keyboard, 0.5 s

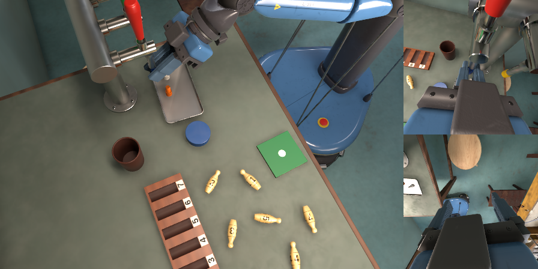R -260 496 749, 0 100 0, -54 0 84, 94. L -99 569 373, -74 59 -33, -41 1 91, 14. Camera 1551, 0 93 38, 100 0 0

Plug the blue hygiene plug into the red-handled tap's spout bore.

L> d1 r6 x14
